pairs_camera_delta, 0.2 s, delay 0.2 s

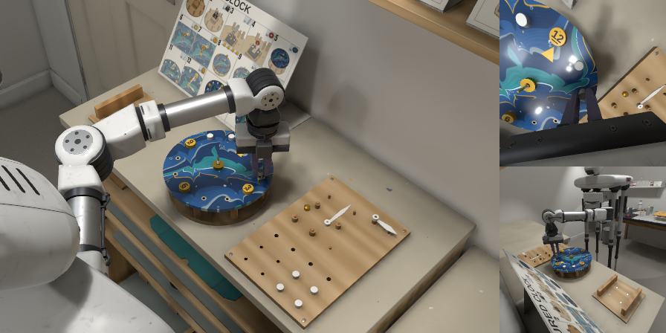R 24 7 1313, -2 70 71, 100 -5 8, 13. Base. Camera 1020, 2 -70 -72

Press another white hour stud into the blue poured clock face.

position x=-1 y=+12 z=+12 rotation rx=+0.2 ry=+0.1 rz=-0.2 grip=-7 | base forward=+0 left=+0 turn_left=+0.0
